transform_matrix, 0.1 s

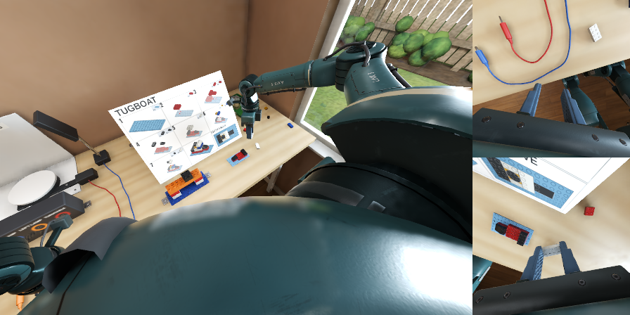R 449 -398 851, -12 1 -99, 61 -79 -8, 31. L 298 218 869, -1 -1 -100, -52 -85 1, 38. Base. Head -37 54. Camera 88 -45 1348, 47 -36 -80, -61 -79 0
right matrix: 0.781 0.612 -0.125 0.449 0.617 -0.787 0.010 -0.398 -0.092 -0.085 -0.992 0.851; gripper: 0.031
left matrix: 0.854 -0.520 -0.010 0.298 -0.520 -0.854 -0.011 0.218 -0.003 0.014 -1.000 0.869; gripper: 0.038
base: 0.000 0.000 0.000
head: -0.653 0.934

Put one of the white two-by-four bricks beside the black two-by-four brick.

right matrix: 0.577 0.801 -0.163 0.441 0.808 -0.588 -0.027 -0.370 -0.117 -0.116 -0.986 0.853; gripper: 0.000
left matrix: 0.854 -0.520 -0.010 0.298 -0.520 -0.854 -0.011 0.218 -0.003 0.015 -1.000 0.869
